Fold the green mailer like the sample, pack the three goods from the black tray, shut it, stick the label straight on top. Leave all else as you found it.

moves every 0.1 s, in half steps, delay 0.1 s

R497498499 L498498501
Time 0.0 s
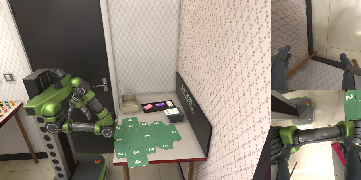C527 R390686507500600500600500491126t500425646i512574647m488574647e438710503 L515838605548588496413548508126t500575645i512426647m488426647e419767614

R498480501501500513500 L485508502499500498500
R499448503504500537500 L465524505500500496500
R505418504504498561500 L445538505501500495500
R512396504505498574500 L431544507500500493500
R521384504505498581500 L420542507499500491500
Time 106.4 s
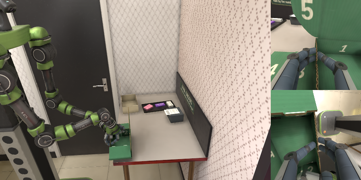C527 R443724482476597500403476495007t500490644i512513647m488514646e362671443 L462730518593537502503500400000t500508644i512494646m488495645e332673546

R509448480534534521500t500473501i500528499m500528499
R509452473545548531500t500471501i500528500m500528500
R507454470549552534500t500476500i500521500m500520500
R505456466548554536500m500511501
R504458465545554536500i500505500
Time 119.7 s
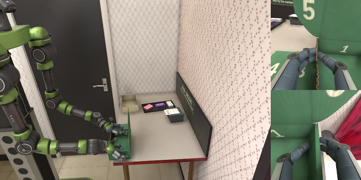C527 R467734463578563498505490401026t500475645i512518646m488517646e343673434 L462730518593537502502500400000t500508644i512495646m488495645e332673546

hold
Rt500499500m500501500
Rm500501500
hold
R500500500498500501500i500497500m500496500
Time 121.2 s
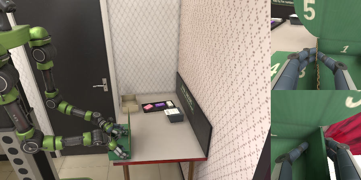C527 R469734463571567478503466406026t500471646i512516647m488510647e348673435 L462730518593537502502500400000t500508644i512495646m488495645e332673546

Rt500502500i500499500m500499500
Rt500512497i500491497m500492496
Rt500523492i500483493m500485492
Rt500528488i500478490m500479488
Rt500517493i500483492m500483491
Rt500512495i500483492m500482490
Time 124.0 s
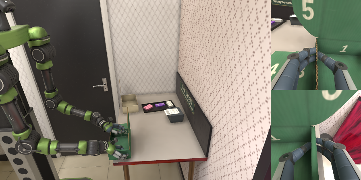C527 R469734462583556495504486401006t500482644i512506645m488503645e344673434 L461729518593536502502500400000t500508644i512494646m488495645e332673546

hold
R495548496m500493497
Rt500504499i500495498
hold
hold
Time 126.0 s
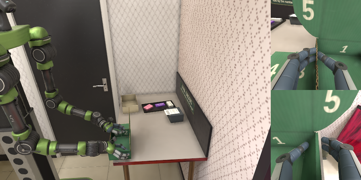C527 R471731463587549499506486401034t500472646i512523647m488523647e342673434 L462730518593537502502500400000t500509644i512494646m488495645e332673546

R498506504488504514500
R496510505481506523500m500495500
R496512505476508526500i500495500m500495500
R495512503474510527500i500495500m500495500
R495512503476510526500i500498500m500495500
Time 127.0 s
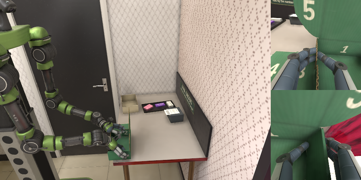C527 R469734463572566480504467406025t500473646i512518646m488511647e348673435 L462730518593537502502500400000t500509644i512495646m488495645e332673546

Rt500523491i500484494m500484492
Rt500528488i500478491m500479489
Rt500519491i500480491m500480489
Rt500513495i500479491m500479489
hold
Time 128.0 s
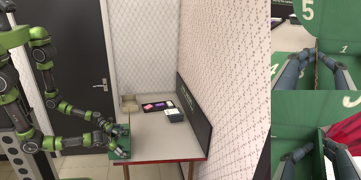C527 R469735463573566483504471404004t500487642i512511645m488505645e348673435 L462730518593538502502500400000t500509644i512494646m488495645e332673546

R488500496541498482500t500498501i500495498m500494497
R491500496529498487500t500497501i500496498m500494497
Rt500497501i500498499m500495498
Rt500498501i500500499
Rt500499501i500501500
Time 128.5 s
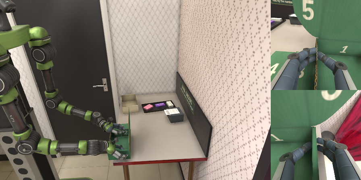C527 R468734463579561498503492400009t500482644i512509645m488507646e343673434 L462730518593537502502500400000t500509644i512494646m488495645e332673546

R498500501t500499500
Ri500501501m500495498
hold
hold
hold
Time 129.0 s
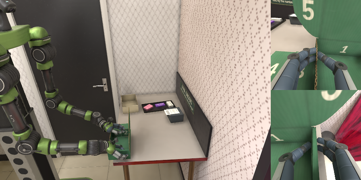C527 R468734463579561498503492400012t500480645i512511646m488507646e343673434 L462730518593538502502500400000t500509644i512494646m488495645e332673546

R497500502497500499500
R496502500496502500500t500502499i500499499m500494497
Ri500498499
Rt500503500m500492497
Ri500498500
hold
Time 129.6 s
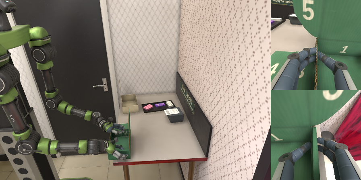C527 R468734463579562496503491400011t500481644i512510645m488507646e343673434 L462730518593538502502500400000t500509644i512494646m488495645e332673546

Rt500503500i500497500m500492497
Rt500503499i500497499m500491496
Ri500497499
Ri500497499
hold
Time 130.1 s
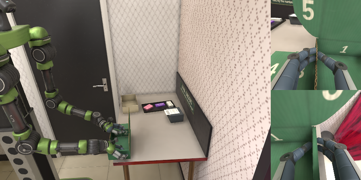C527 R468734463579562496503490400008t500482645i512509645m488506646e343673434 L462730518593538502502500400000t500509644i512494646m488495645e332673546

Rt500503499i500496498m500490496
hold
Rt500504499i500496498
R497500502501500497500m500490496
Rt500503499
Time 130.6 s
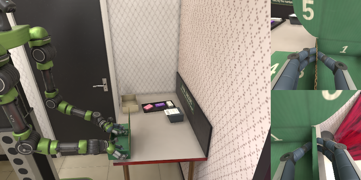C527 R468734462579562496502490400007t500483644i512508645m488506646e343673434 L462730518593538502502500400000t500509644i512494646m488495645e332673546

Ri500496499
R497502502500498496500
R497502502500498493500
R497504502499500491500i500495498
R497506502501500490500t500502500
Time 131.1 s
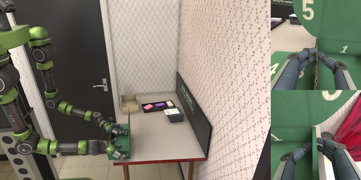C527 R468734462580560496503490401006t500484644i512508645m488506646e343673434 L461730518593537502502500400000t500509644i512494646m488495645e332673546

R497510502500500488500
hold
hold
Rt500505497i500498499m500493497
hold
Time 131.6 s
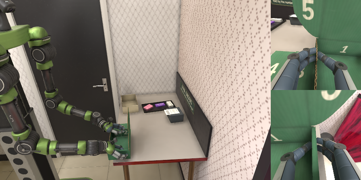C527 R468734462581558496502490401006t500483645i512507645m488505646e343673434 L461729518593537502502500400000t500509644i512494646m488495645e332673546

R498510504501498490500t500505498
hold
Ri500497499
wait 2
R498506504501498497500 L502502499500500500500
R498504504500498504500 L502502499501500502500
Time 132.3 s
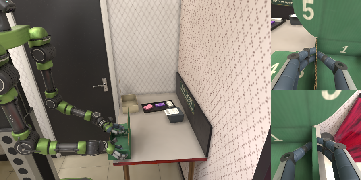C527 R468734462581558496502490400006t500484644i512508645m488506646e343673434 L461729518593537502502500400000t500509644i512494646m488495645e332673546

R499502503500500504500 L502500499500500504500
R497500502500500500500 L500498500500500504500
R497500502
hold
L498500501500500500500
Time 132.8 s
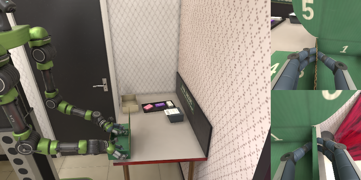C527 R468734463579561496503491400006t500485644i512508645m488506646e343673434 L462730518592540502502500400000t500509644i512494646m488495645e332673546

hold
hold
hold
hold
L499500498501500502500
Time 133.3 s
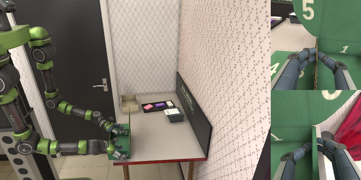C527 R468734463579561496503491400006t500485644i512508645m488506646e343673434 L462730518592540502502500400000t500509644i512494646m488495645e332673546

R498502501500500496500 L497500499500500504500
hold
R497502502499500491500 L497500499
R497506502500500488500
R497508502502500487500
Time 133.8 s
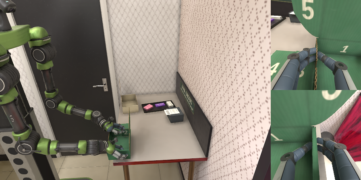C527 R468734463580560496503490401006t500484644i512508645m488506646e343673434 L462729518591542502503500400000t500509644i512494646m488495645e332673546

R496514500500500488500
R498518501
R497522502
R497524502500498488500
hold
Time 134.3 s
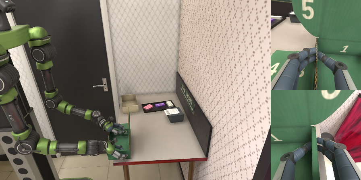C527 R468735463581558496502490400006t500484644i512508645m488506646e343673434 L461729518591542502503500400000t500509644i512495646m488495646e332673546

hold
hold
hold
R497522502t500503499i500498499m500495498
R497520502508502493500t500501500i500499500m500498500
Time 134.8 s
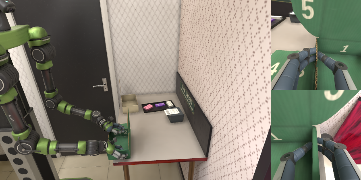C527 R468734463582557496504487401006t500484644i512508645m488505646e343673434 L461729518591542502503500400000t500509644i512495646m488495646e332673546

R498514501506502494500t500499500i500501500m500501500
R498506501504502495500t500498500i500502500m500502500
R498498501501500495500t500497500i500504500m500504500
R498490501497496490500t500496500i500505500m500504500
R498490501t500495501i500508501m500512500
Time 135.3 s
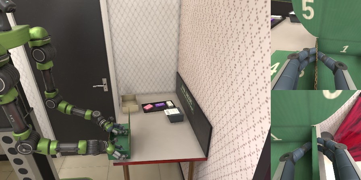C527 R468735462580560495503489401010t500482644i512510645m488508646e343673434 L462730518591542502503500400000t500509644i512495646m488495646e332673546

R498492501t500498501i500507501
R498496501500500496500t500500501i500506501
hold
Rm500502500
Rt500497500i500504500m500504500 Lt500482491i500517491m500514493
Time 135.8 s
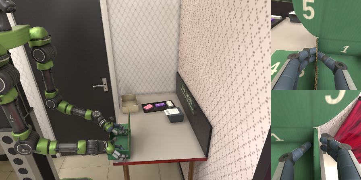C527 R468734463582557496504488401024t500479646i512519646m488519646e342673434 L462730518591542502502500400000t500509644i512495646m488495646e332673546

R497492499t500497500 L497498499t500494497i500506497m500505498
R497486499 L499496498t500501500i500499500m500499500
R500482500 Lt500502500i500498500m500498500
R500478500 L498490501t500503500i500497500m500497500
R496454500 L494472501t500504500i500496500m500496500
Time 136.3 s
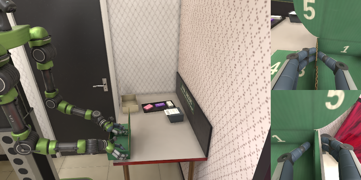C527 R468731463582557496504488401030t500476646i512522646m488523646e341673434 L462729518591542502502500400002t500511645i512492646m488492646e332673546

R493426500 L488454500t500513500i500486500m500486500
R492404498 L484440500t500520501i500479501m500479501
R490406506499498503500 L482438504503504498500t500519501i500478501m500478501
R481450542492494517500 L475448532520518497500m500485500
R472502580484490535500 L464468560538534500500t500506500i500492500
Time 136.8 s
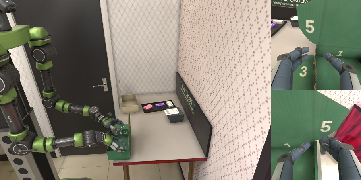C527 R467715463581558496505487401030t500476646i512523646m488523646e338673433 L459718518591541501501501400043t500531646i512471647m488471647e326672546

R469550596479486546500 L450488575553542503500
R473574587482484548500 L434504573560544506500
R475582559492486537500 L422520564562542509500m500499500
R479576534499490526500 L415536556564540508500
R485564514503494512500 L419552552564540508500
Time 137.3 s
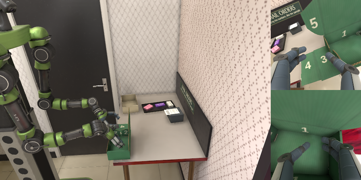C527 R461728481561579496520480404030t500476646i512523646m488523646e349673436 L446718533588546490470540413051t500535646i512466647m488466646e319671541

R490552503503496505500 L430564550564542505500
R497546499 L453578554563542499500
R500542500 L475584559560542494500
R500528500 L500580561550538490500
R497516499 L516566553540532489500
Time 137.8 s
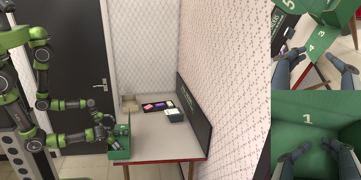C527 R460738482558581499523482404028t500478645i512523646m488523646e352673437 L435734545585551486449573455051t500535646i512466647m488466646e316670537

L542542535525520492500
Rt500496501 L560514518
Rt500495502 L555484509498498501500
L533462508489492505500
R497512495t500494503 L511446510482490504500
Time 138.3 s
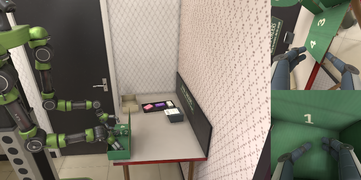C527 R460739483558581499523483404027t500479644i512523646m488523646e352673437 L444739552585550484448580470051t500535646i512466647m488466646e327672540

Rt500493503 L499438510480488503500
L496432500479484504500
Rt500492503 L497426488477482505500
Rt500492503 L499424475475480506500
Rt500491503 L500424465474480507500
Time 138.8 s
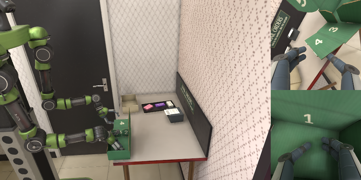C527 R460738482558581499523483404027t500479645i512523646m488523646e352673437 L444724552585550485450572452052t500536646i512466647m488466646e326672539

L501430455475482508500
Rt500490502 L503438447473482509500
L507448438474484511500t500499500
L510458431472484512500
Rt500490503 L514470426468482513500
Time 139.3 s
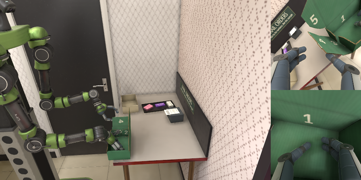C527 R460738482558581499523483404028t500478645i512523646m488523646e352673437 L445710541583554488453556432052t500535646i512466647m488466646e323671540

Rt500489503 L515482425463478513500t500499500
L517496429457476514500
L519506435453476515500
Rt500489503 L520518448451476516500
Rt500488503 L522526459451476516500
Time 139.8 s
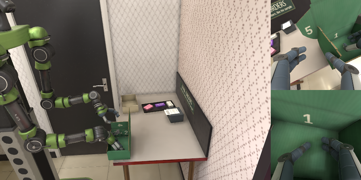C527 R460738482558581499523483404029t500477645i512523646m488523646e352673437 L448708525580559485463528411051t500534646i512466647m488466646e324672543

L522530468451474516500t500501500
L525532471452474517500
L527538472455472518500t500503500
Rt500487503 L531544474455472518500t500504500
L535548476461472517500
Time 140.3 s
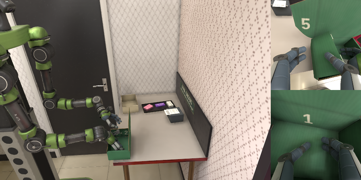C527 R460738482558581499523483404029t500477645i512523646m488523646e352673437 L453715518575562478481489402049t500533645i512466647m488466646e329672544

L537548480468474517500t500504500
Rt500487503 L540544485485478514500
L539542491500484512500
Rt500486503 L538540498516490507500t500501501
L534536503524494504500t500500501
